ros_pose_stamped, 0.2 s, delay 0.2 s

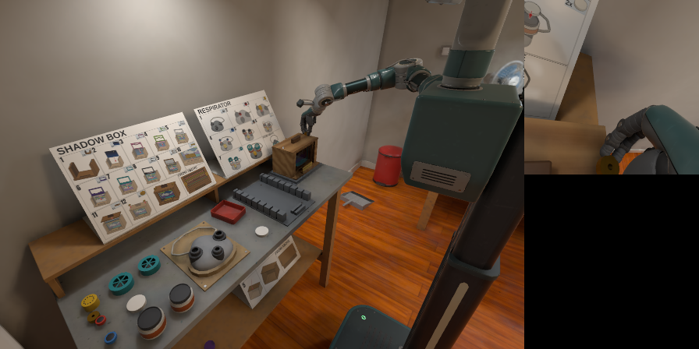R 606 -332 1009, 1 1 -100, 84 -54 0, 18, tips 15 31 124, 23 63 125, 6 65 125, -9 41 60, -21 41 54. Base. Camera 24 702 1447, 56 -66 -50, -77 -63 -4
pose: {position: {x: 0.6057, y: -0.3316, z: 1.0086}, orientation: {x: -0.878, y: -0.478, z: -0.005, w: 0.004}}
gripper: {position: 0.0183}
thumb: {thumb_x: 0.0153, thumb_y: 0.0309, thumb_z: 0.1235}
index: {index_x: 0.0234, index_y: 0.0632, index_z: 0.1249}
middle: {middle_x: 0.0064, middle_y: 0.0652, middle_z: 0.1249}
ring: {ring_x: -0.0095, ring_y: 0.0407, ring_z: 0.0596}
little: {little_x: -0.0211, little_y: 0.0407, little_z: 0.0541}
base: {forward: 0.0000, left: 0.0000, turn_left: 0.000}

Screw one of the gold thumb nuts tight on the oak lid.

pose: {position: {x: 0.6067, y: -0.3337, z: 1.0085}, orientation: {x: -1.000, y: -0.030, z: -0.004, w: 0.005}}
gripper: {position: 0.0037}
thumb: {thumb_x: 0.0163, thumb_y: 0.0444, thumb_z: 0.1195}
index: {index_x: 0.0224, index_y: 0.0581, index_z: 0.1231}
middle: {middle_x: 0.0062, middle_y: 0.0575, middle_z: 0.1221}
ring: {ring_x: -0.0101, ring_y: 0.0415, ring_z: 0.0563}
little: {little_x: -0.0213, little_y: 0.0416, little_z: 0.0515}
base: {forward: 0.0000, left: -0.0001, turn_left: -0.001}
